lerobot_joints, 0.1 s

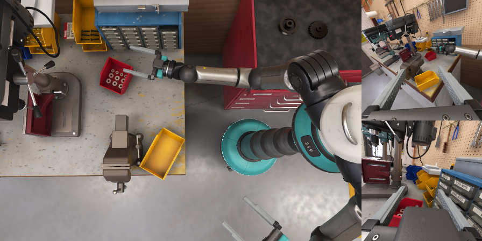R joints -2 14 30 92 -41 -15 51, 440 -550 181, 75 -66 -3, -66 -75 6, 80. L joints 17 27 10 133 -90 82 -35, 357 68 380, 34 -90 -26, -93 -30 -20, 80. Torso joints 440. Camera 426 -134 1140, -6 -13 -99, -90 44 0
{"right_j1.pos": -2.1, "right_j2.pos": 14.3, "right_j3.pos": 30.0, "right_j4.pos": 91.9, "right_j5.pos": -41.2, "right_j6.pos": -15.3, "right_j7.pos": 50.6, "right_grip.pos": 100, "left_j1.pos": 16.8, "left_j2.pos": 27.0, "left_j3.pos": 9.6, "left_j4.pos": 133.0, "left_j5.pos": -89.5, "left_j6.pos": 82.5, "left_j7.pos": -35.1, "left_grip.pos": 100, "t1.pos": 440.2}

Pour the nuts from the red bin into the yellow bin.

{"right_j1.pos": -2.9, "right_j2.pos": 16.8, "right_j3.pos": 27.8, "right_j4.pos": 92.5, "right_j5.pos": -37.8, "right_j6.pos": -19.1, "right_j7.pos": 50.3, "right_grip.pos": 100, "left_j1.pos": 16.9, "left_j2.pos": 27.0, "left_j3.pos": 9.5, "left_j4.pos": 133.1, "left_j5.pos": -89.6, "left_j6.pos": 82.5, "left_j7.pos": -35.1, "left_grip.pos": 100, "t1.pos": 440.2}
